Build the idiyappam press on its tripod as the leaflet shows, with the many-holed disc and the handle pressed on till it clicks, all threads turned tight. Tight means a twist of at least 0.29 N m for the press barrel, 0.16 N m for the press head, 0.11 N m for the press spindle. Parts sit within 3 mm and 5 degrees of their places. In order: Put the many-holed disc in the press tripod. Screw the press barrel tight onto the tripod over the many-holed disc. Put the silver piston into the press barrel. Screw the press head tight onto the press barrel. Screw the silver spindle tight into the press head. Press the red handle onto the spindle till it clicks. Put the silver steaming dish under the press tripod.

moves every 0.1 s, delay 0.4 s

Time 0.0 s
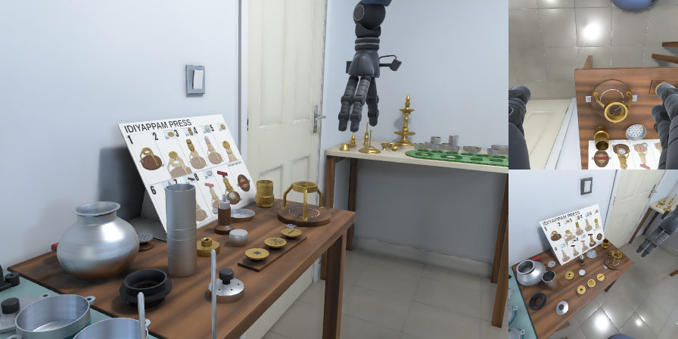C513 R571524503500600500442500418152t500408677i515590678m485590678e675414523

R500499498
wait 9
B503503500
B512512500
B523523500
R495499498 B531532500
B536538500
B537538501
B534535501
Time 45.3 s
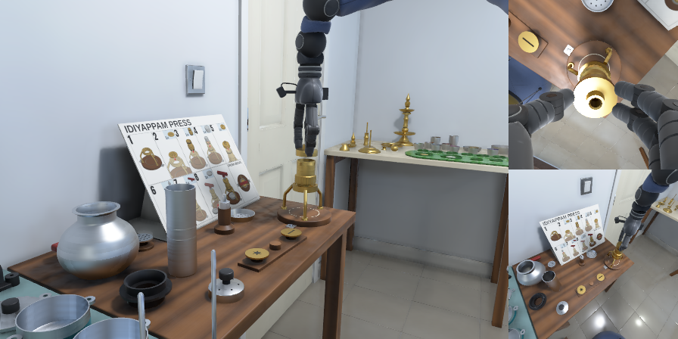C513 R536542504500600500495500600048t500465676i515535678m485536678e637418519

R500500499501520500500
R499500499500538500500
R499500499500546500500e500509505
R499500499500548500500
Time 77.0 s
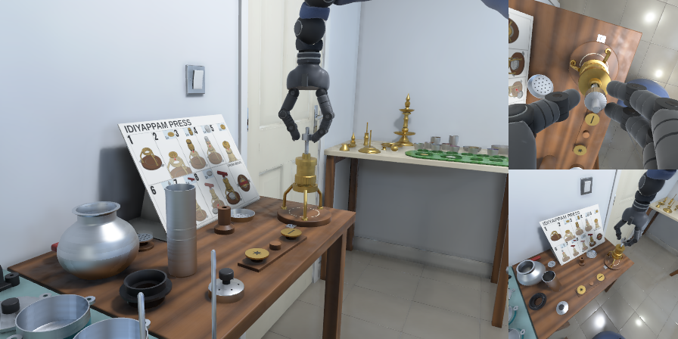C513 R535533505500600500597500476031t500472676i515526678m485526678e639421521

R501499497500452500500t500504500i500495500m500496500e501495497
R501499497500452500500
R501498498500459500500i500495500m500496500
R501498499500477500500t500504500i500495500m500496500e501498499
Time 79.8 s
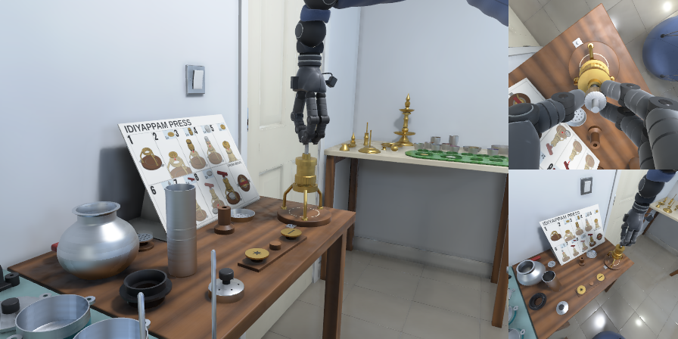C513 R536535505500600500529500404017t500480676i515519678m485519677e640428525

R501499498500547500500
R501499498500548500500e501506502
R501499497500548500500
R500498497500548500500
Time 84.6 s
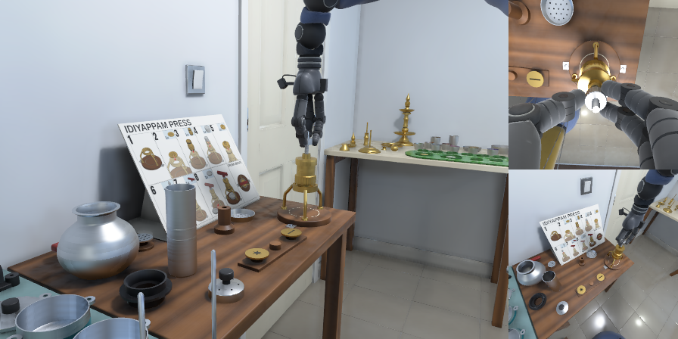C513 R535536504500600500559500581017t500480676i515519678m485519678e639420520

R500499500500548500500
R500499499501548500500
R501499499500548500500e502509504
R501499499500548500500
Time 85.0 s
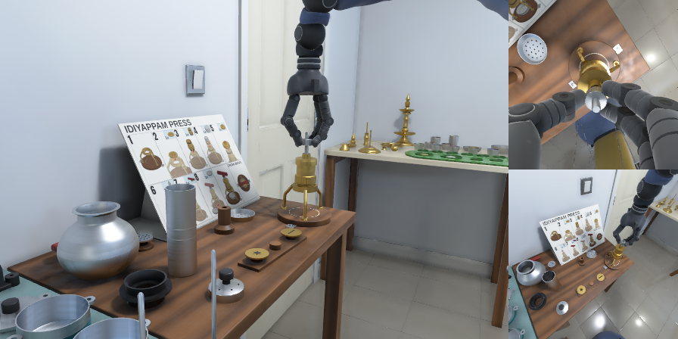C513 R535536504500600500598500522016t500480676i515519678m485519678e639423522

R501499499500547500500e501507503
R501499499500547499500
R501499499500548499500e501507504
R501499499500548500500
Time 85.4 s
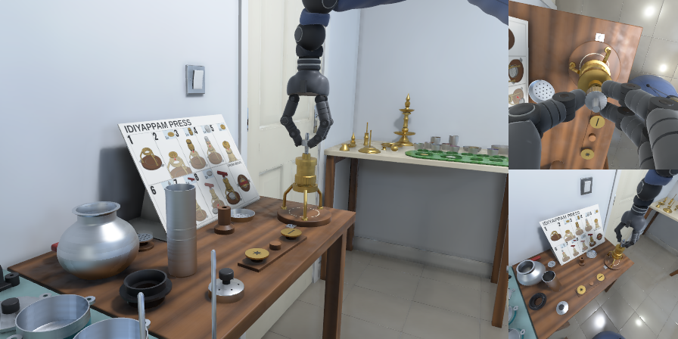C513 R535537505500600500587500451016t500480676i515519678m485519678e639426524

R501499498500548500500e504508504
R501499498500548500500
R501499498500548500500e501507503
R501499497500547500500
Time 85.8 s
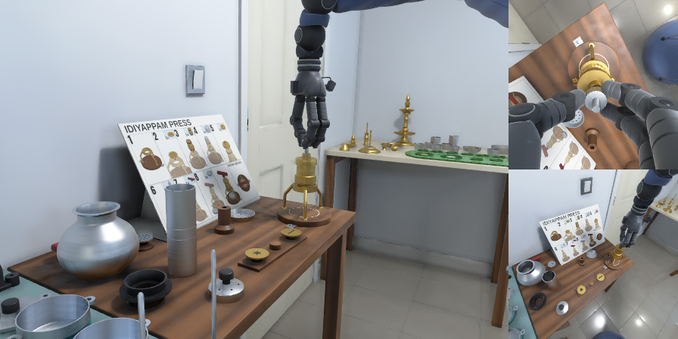C513 R536537505500600500533499406016t500480676i515519678m485519678e640428525

R501499497500547500500e501507503
R501499497500548500500
R501499497500548500500e501506502
R500499497500547500500
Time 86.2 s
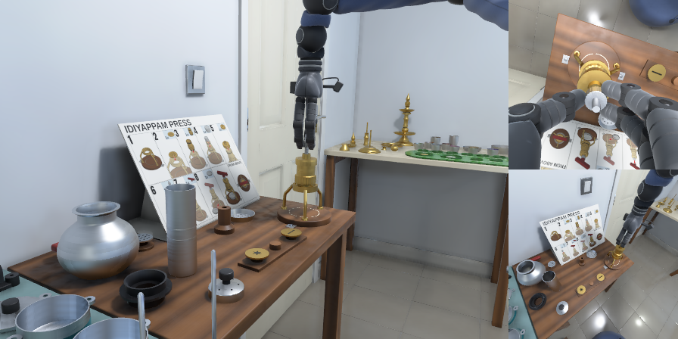C513 R536538505500600500462500408016t500480676i515519678m485519678e640431526

R500499497500547500500
R500499497500548500500t500513495i500490497m500491497e501507503
R500499497500548500500t500506498i500496499m500496499
R499499497500548500500t500499500i500501500m500501500e500505502
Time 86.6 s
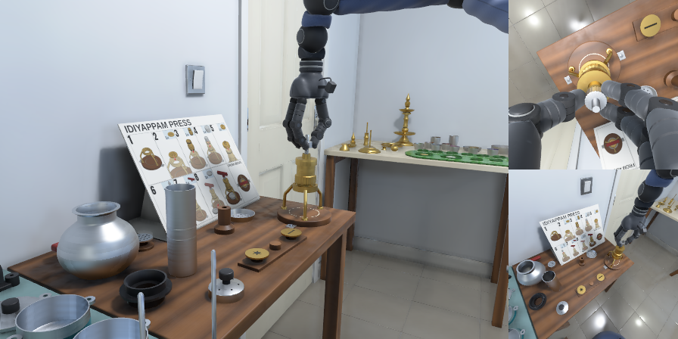C513 R537538505500600500410500456016t500480676i515519678m485519678e641433527

R499499498500530500500t500498500i500502500m500502500
R500499498500492500500t500497500i500503500m500503500
R501499499500463500500t500497500i500504500m500504500e503500500
R501499500500453500500t500495500i500504500m500505500
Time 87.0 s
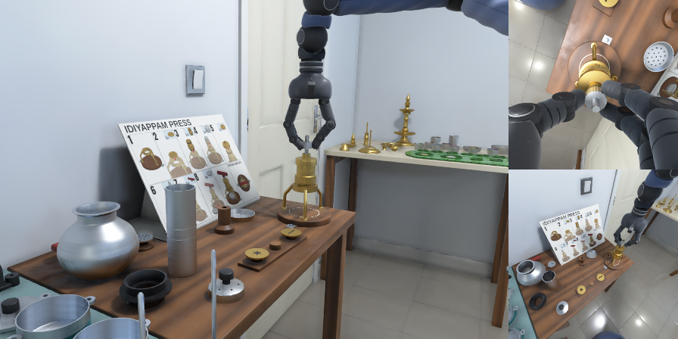C513 R537539504500600500403500526017t500480676i515519678m485519678e640435528

R500498500500452500500i500504500e502498499
R500498500500452500500t500498500
R500498499500452500500e501497499
R500499499500452500500
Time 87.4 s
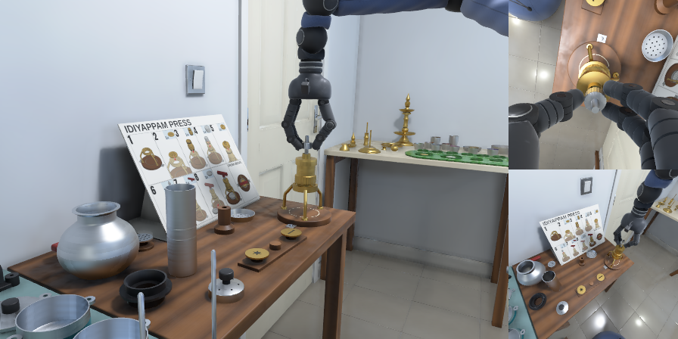C513 R536539504500600500403500526024t500476677i515522678m485522678e640435528

R499499499500452500500e500497499
R499498500500453500500
R499498500500452500500e502496499
R499499499500452501500
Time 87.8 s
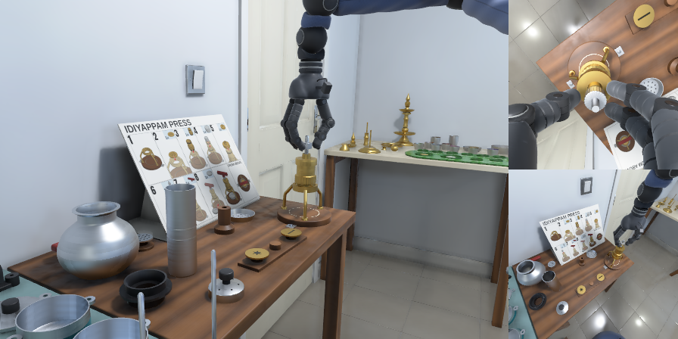C513 R536539505500600500415500447031t500473677i515526678m485526678e640433527

R499498498500453501500e501498499
R500498498500452500500
R499498498501453500500e498495498
R499499498501453500500
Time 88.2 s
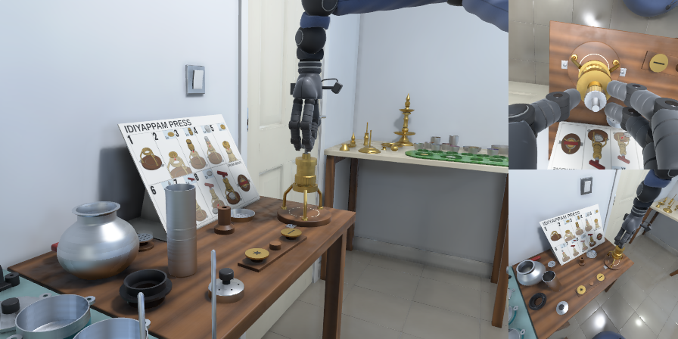C513 R536539505500600499464500407031t500473677i515526678m485526678e640431526

R499498498500452500500e499495498
R499499498500452500500
R499498498500452500500e500496498
R500498497500452500500
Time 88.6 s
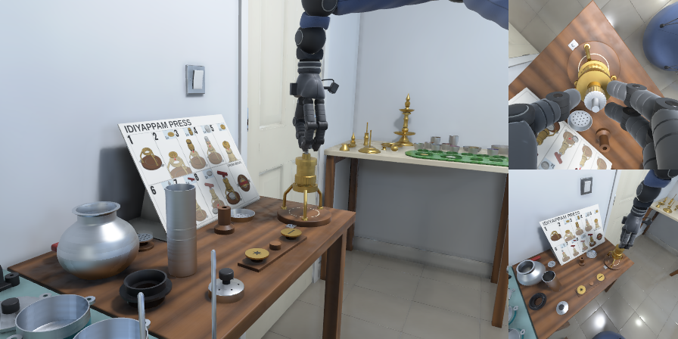C513 R536539505500600500534500406031t500473677i515526678m485526678e639429525

R500498497500453501500e501497498
R500499497500452501500
R500498497500452500500e499494497
R501498498500452500500
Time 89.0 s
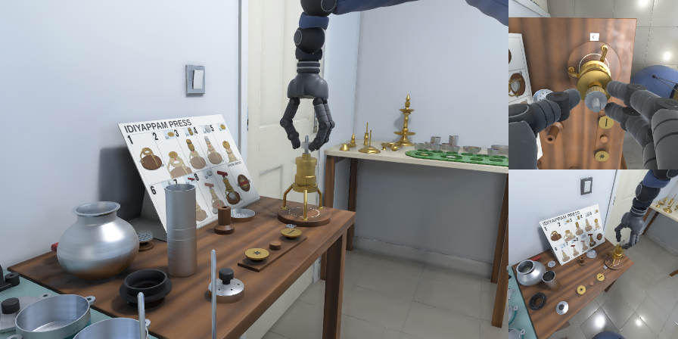C513 R535539505500600500588500453031t500473677i515526678m485526678e638426524

R501498498500452500500e501496498
R501499497500453500500t500505500i500495500m500495500
R501498497500453500500e500495497
R501499498500453500500t500505500i500495500m500495500
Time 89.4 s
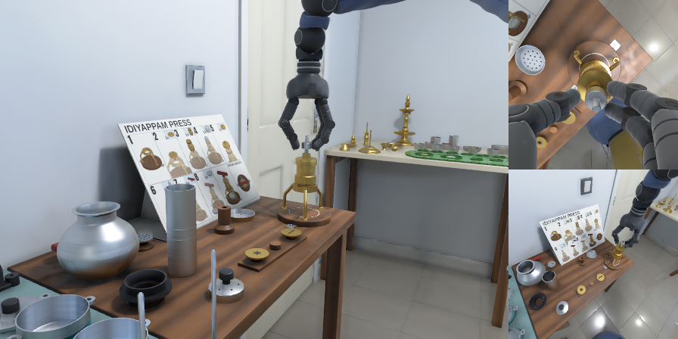C513 R535539504500600500597500523031t500473677i515526678m485526678e638423522

R501498498500468501500t500505500i500495500m500495500
R500498498500488501500t500505500i500495500m500495500
Rt500502500i500499500m500499500
R500499498t500506497i500495498m500495498
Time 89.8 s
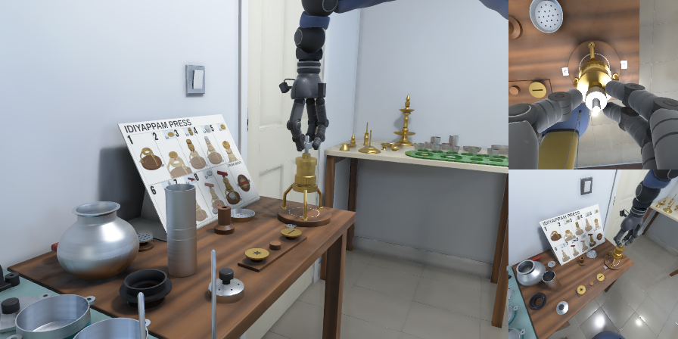C513 R535539504500600500558500581024t500476677i515523678m485523678e638421521

Rt500512494i500491496m500491496
Rt500515494i500488496m500489496
R500498499500507500500t500512495i500490496m500490496
R500498499500526500500t500509497i500492498m500492498
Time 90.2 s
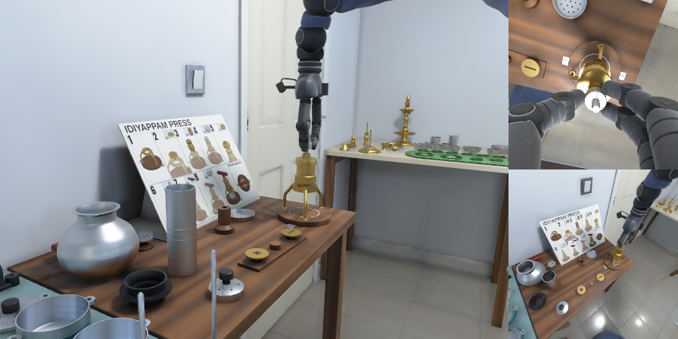C513 R536538504500600500532500595019t500479677i515520679m485520679e639420521

R499499499500542500500
R499499499500547500500t500510496i500492497m500492497
R499499499500547500500t500512495i500490496m500490496
R500499499500548500500t500514495i500489496m500489496e500508504
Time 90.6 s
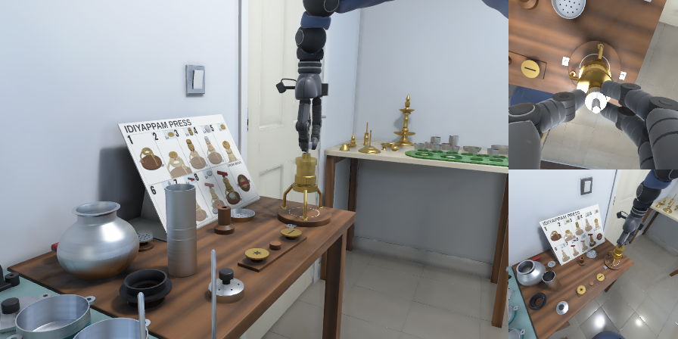C513 R535539504500600500537500593017t500480676i515519678m485520678e639421521

R500499499500548499500
R500499499500547499500
R500499500500547500500e502508504
R501499499501548500500
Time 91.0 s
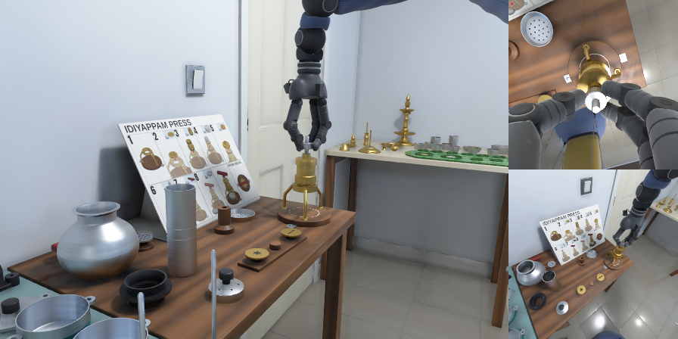C513 R535539504500600500587501550017t500480676i515519678m485520678e639425523

R501499499501548500500
R501499499500548500500e502509504
R501499499500548500500
R501499499500548500500e502507503
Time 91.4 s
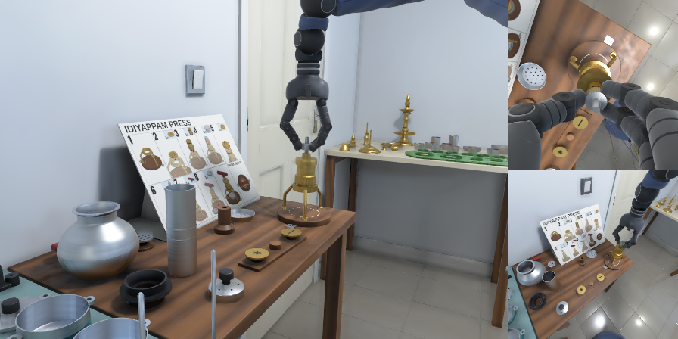C513 R535540505500600499598500480016t500480676i515519678m485520678e639427524

R501499499500548500500
R501499498500548500500e502507503
R501499498500548500500
R501499498500547500500
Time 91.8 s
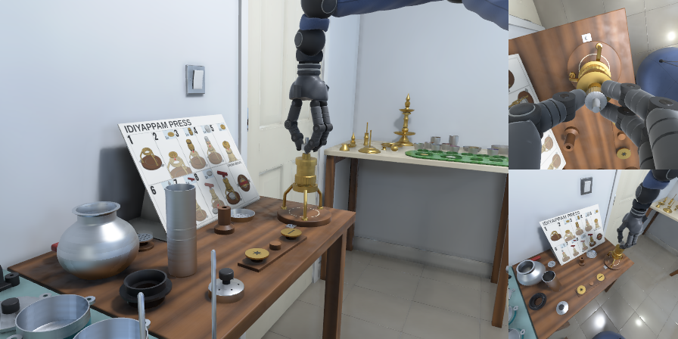C513 R535540505500600500560500420016t500480676i515519678m485519678e639430526

R501499498500548500500e501507503
R501499498500548500500
R501499497500548500500e501506502
R500499497500548500500
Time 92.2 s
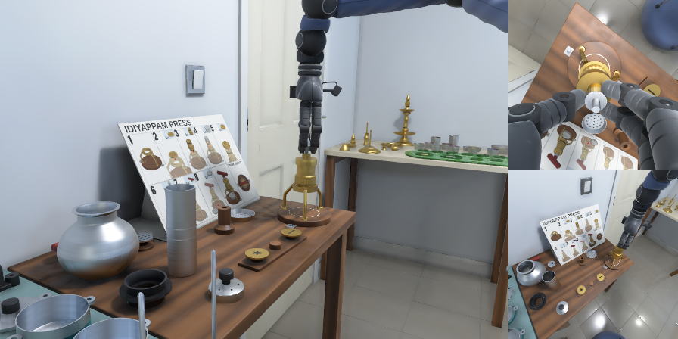C513 R536540505500600500483500401016t500480676i515519678m485519678e640434527

R500499497500547500500e501505502
R500499497500548500500
R500499497500548500500
R500499497500548500500t500511496i500492497m500492497e502507503
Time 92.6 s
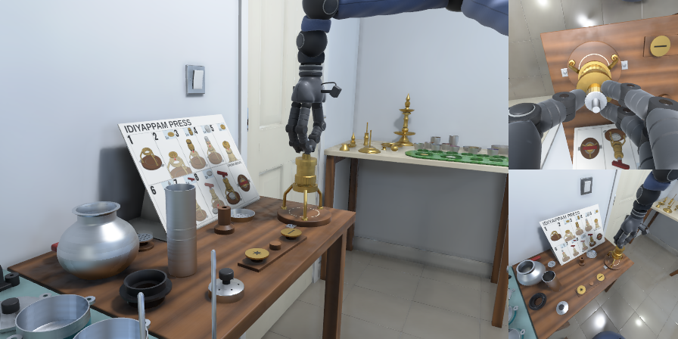C513 R536541505500600500428500431016t500480676i515519678m485519678e640435528

R500499497500548500500t500504499i500497499m500497499
R499499497500547500500t500499500i500501500m500501500e501505502
R500499498500519500500t500498500i500502500m500502500
R500498499500480500500t500497500i500503500m500503500
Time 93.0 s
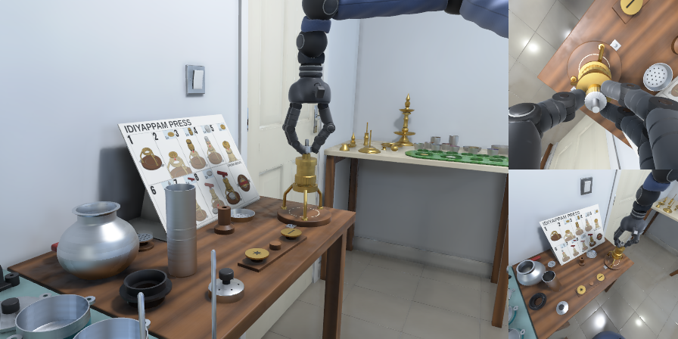C513 R537541504500600500400500496016t500480676i515519678m485519678e640437529

R500498500500458501500t500496500i500504500m500504500e503500500
R501499500500452501500t500494500i500505500m500505500
R501498500500452500500t500496500m500503500e502498499
R500499500500452500500i500502500
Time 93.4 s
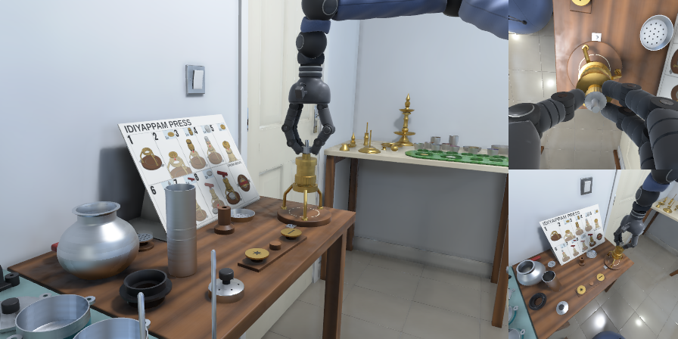C513 R536541504500600500410500545021t500478677i515521678m485521678e639438529

R499498499500452500500t500503500i500497500m500498500e500497499
R500499499500452500500t500506500i500495500m500495500
R500498499501452500500i500495500e500496498
R500499499501463500500t500506500i500495500m500495500
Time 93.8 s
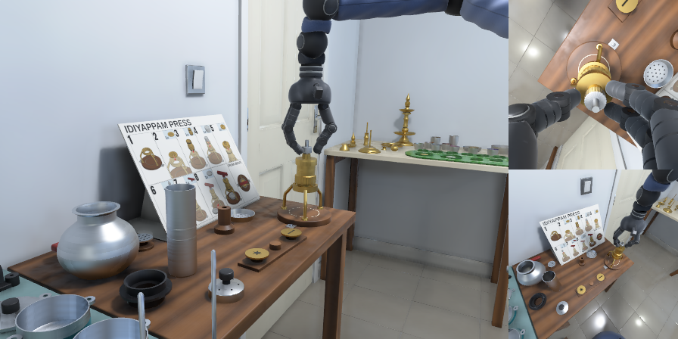C513 R536541505500600500403500476031t500472677i515526678m485526678e640437529

R500498499500483500500t500506500i500495500m500495500
Rt500501500i500495500m500499500
R500498499500500500500t500506498i500496499m500497499
Rt500511495i500492497m500492497
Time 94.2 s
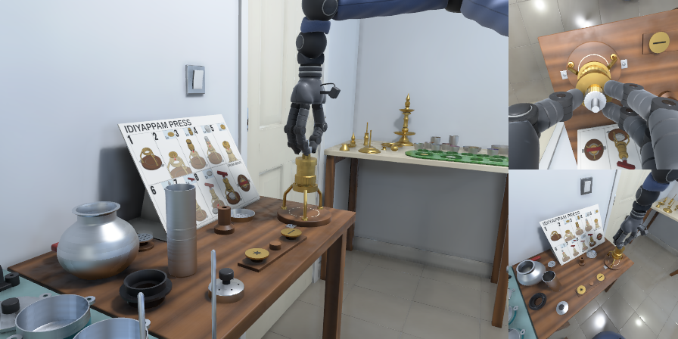C513 R536542505500600500437500422022t500477677i515522678m485522678e640435528

Rt500516493i500489495m500488495
R500499498500510500500m500489496
R500499498500529500500t500515494i500488495m500488496e501501501
R500498497501541500500e500490496
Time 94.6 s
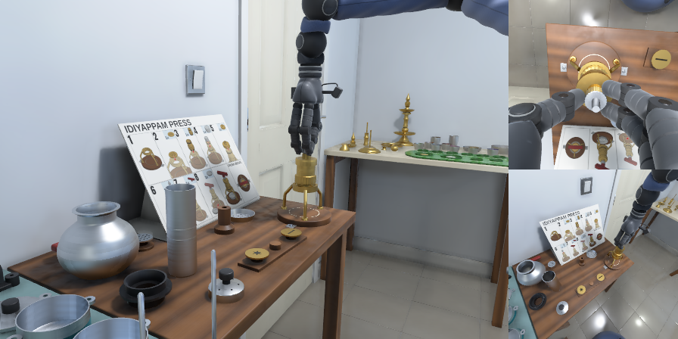C513 R536541505500600499450500414019t500479677i515520679m485521678e640435528

R500498497501545500500i500488496e500491496
R500498497500546500500
R500498497500545500500e502506503
R500498497500546500500
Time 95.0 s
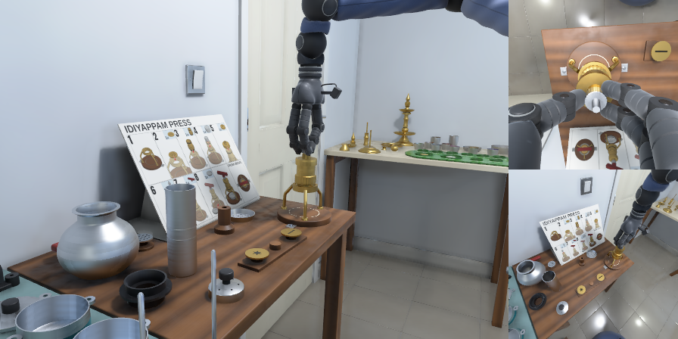C513 R536542505500600499433499426016t500480676i515519678m485519678e640435528

R500498497500546500500e502506503
R500498497500544500500
R499498497500540500500
R499498498500534500500e501505502
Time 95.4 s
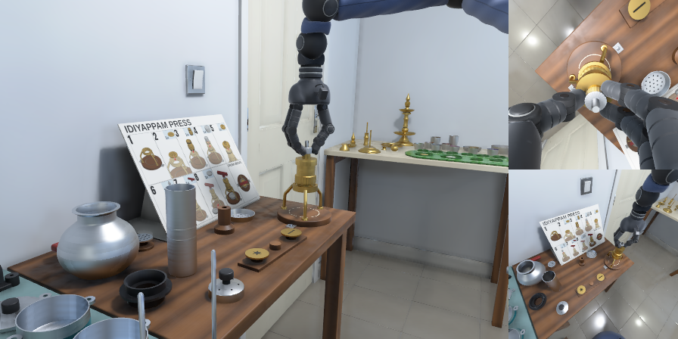C513 R537542504500600500400500493016t500480677i515519678m485519678e639434527

R500499499500528500500i500492497
R501499499500520500500
Ri500495498m500485495
hold
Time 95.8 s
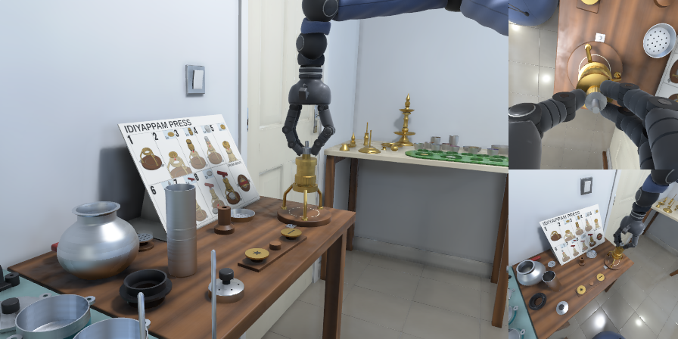C513 R536542504500600500415500553015t500480677i515516677m485520678e639435528

hold
R502498500t500508498i500498499m500492498e502496498
R502497501t500499500i500500499m500499500e501491496
R502496500t500498500i500502500m500501500e501491496
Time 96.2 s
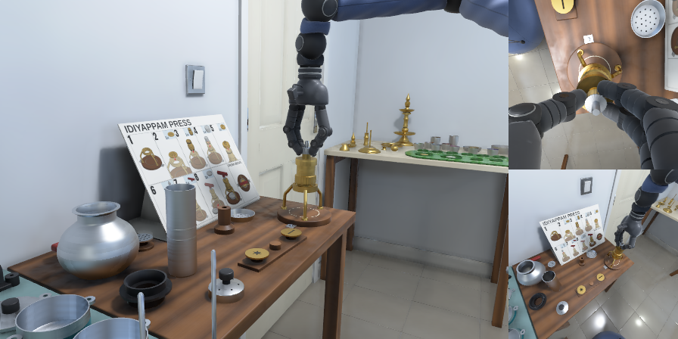C513 R536542503500600499429500570015t500481676i515514677m485522678e639436528

R502494500t500498500i500502500m500503500e502492497
R502483500t500497500i500503500m500504500e504490495
R501472499501497500500t500501499i500498499m500500499e504487494
R497468497501491500500t500493499i500509499m500507499e500486493
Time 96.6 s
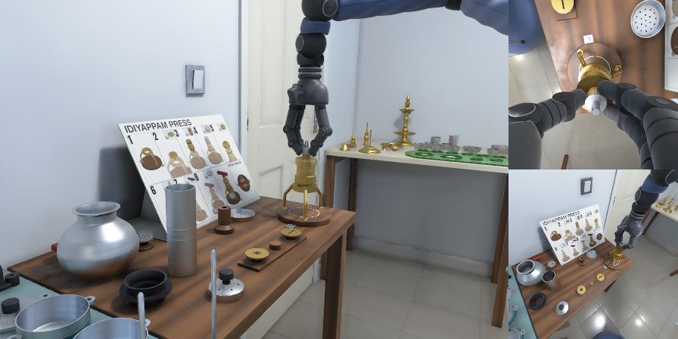C513 R536542503500600499429500570017t500479677i515515677m485522679e639434527

R490469494501485499500t500485500i500518501m500515500e492483492
R474479488500482499500t500476500i500526501m500523500e474484492
R458489483500481499500t500474500i500528501m500526500e457485491
R449498479501481499500t500473500i500529500m500527500e446488490
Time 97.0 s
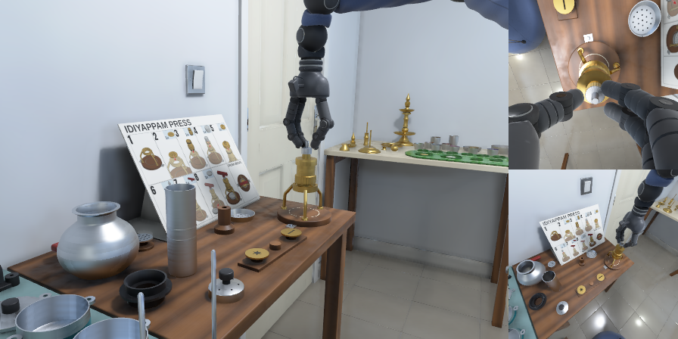C513 R536536504500600500428500569023t500477677i515518677m485525679e641428525

R445503476501481500500t500473500i500528500m500527500e443492489
R444506474501481500500t500480500i500521500e442494487
R444507473501481501500i500512499e442497485
R444508472501481501500e444500484
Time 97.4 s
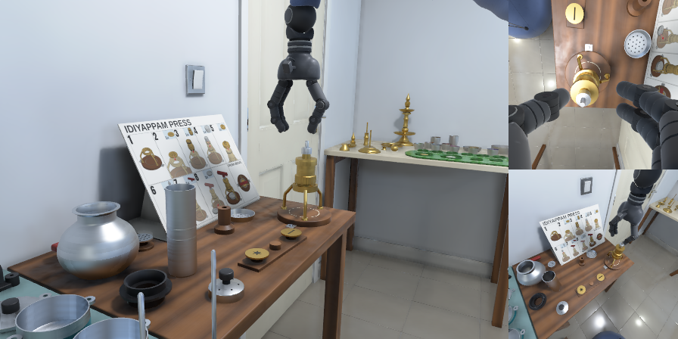C513 R523527498501600500411501546076t500450677i515547679m485550678e623419518

R445508471501481501500e445502482
R446508469500481501500e446502479
R446509468500481501500e448503477
R447509468501481502500e449505475
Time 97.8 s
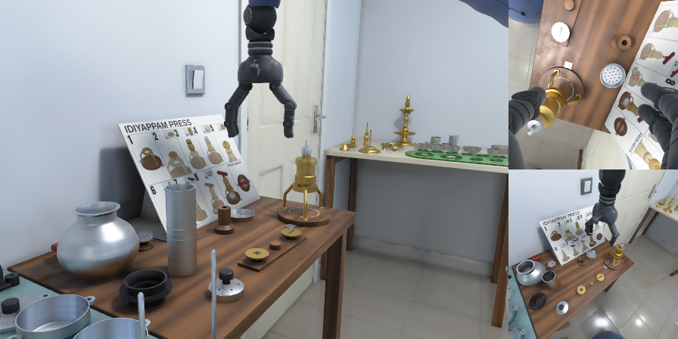C513 R502529488501600502402501522121t500428677i515571679m485572679e603416512

R448509468501481502500e450507473
R448509468501481502500e451508470
R448511468501481501500e452510469
R446513470501480501500e451513467
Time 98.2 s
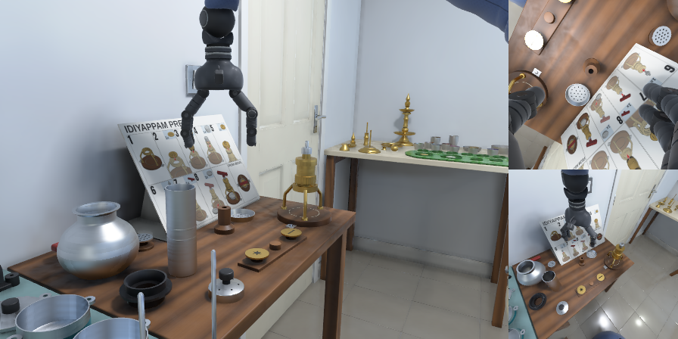C513 R478533475501600503400501493123t500427677i515572678m485573678e578416501

R446515474501481502500e454515466
R447519477501481502500e455519465
R446521479500481502500e456523464
R447525484501481502500e457527464
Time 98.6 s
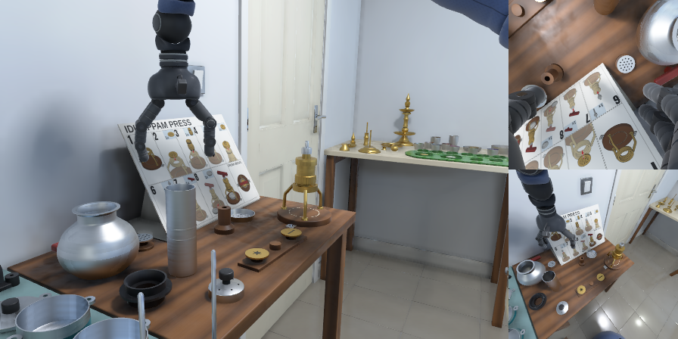C513 R455538460500600504407501464124t500426677i515572678m485573678e556418486

R447528487501481502500e458534465
R450532489501481502500e460546472
R456535491501482502500e465554479
R470534495501486502500e475547487
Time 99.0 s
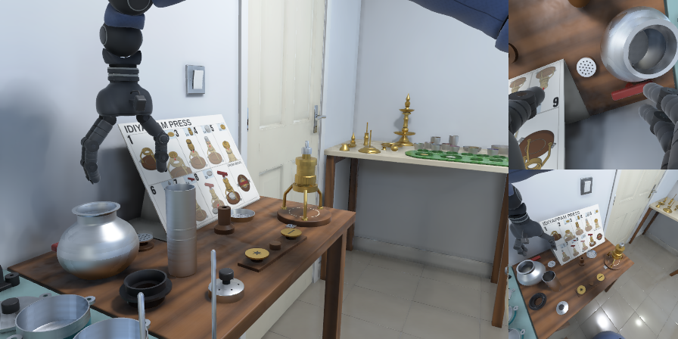C513 R431547449498600504421501439124t500426677i515572678m485573678e537425468

R484528498501490502500e486534495
R495514500e494520501
R500504500
R501498500500500501500
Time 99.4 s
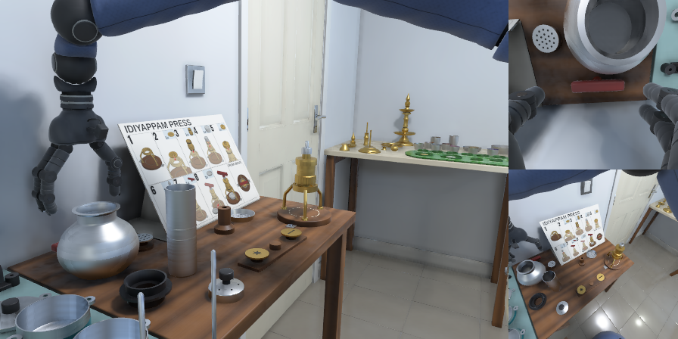C513 R409561443496600503442500419124t500426677i515572678m485573678e520443454

hold
R501502500
R502512502
R504522503500501500500
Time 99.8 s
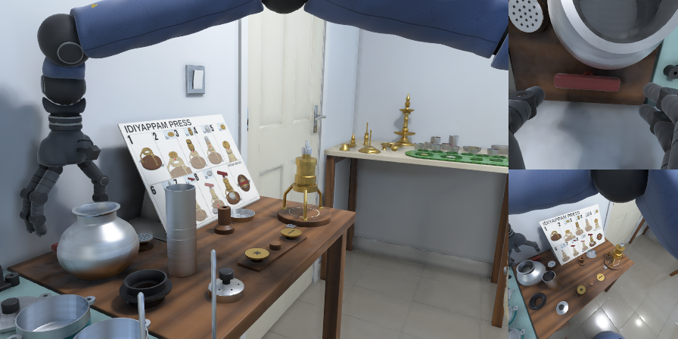C513 R405569442494600503449500414124t500426677i515572678m485573678e516451453

R504525503
R502520502501501500500t500507500i500495500m500497500
R501514500t500508500m500496500
R501508498t500506500i500494500
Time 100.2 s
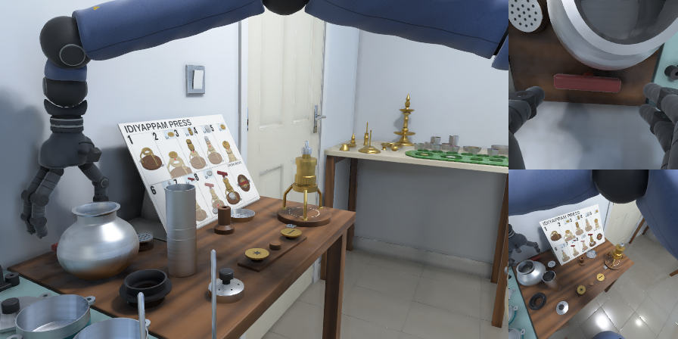C513 R405571443494600503450500414124t500426677i515572678m485573678e516452454

R501503498t500501500i500494500m500496500
R501501499i500494500m500496500
Rt500501500i500494500m500496500
R500500499t500502500i500494501m500496500
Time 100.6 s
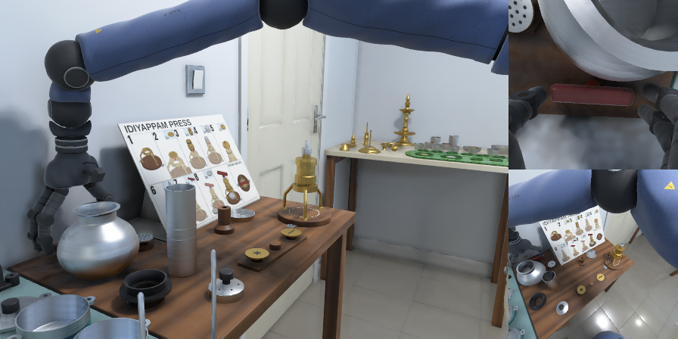C513 R406581444494600504448500414116t500432677i515569678m485571678e516458455

Rt500498500i500499501m500496500
Rm500496500
R501500499m500496500
Ri500501500m500495500
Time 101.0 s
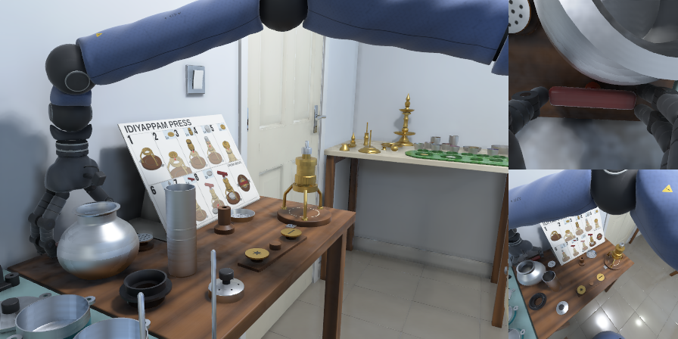C513 R406582444494600504448500414109t500433677i515563678m485566678e515459456

hold
Rt500518500i500490500m500490500
Rt500535498i500477499m500479499
Rt500546494i500468497m500468497
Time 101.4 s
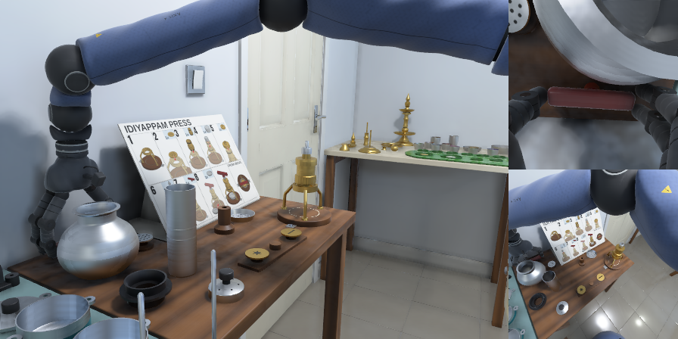C513 R406582444494600504448500414109t500431677i515562679m485562678e515459456

R501496499m500466497
R501486499t500545493i500467496m500464496
R502473499e503487498
R506459499e508475500
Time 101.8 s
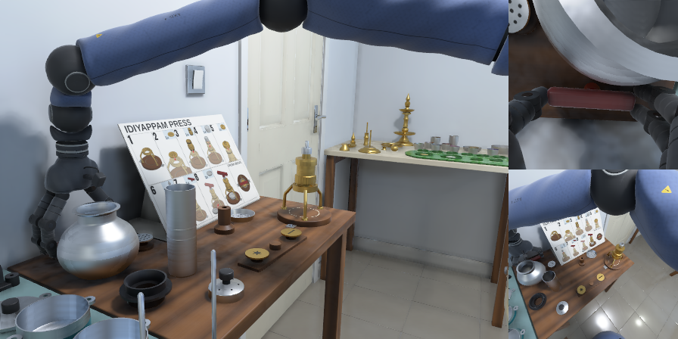C513 R406582444494600504448500414103t500435677i515560678m485561678e515459456

R512448499e512468503
R522445499e519465511
R531447499e527462518
R542456500e532465525
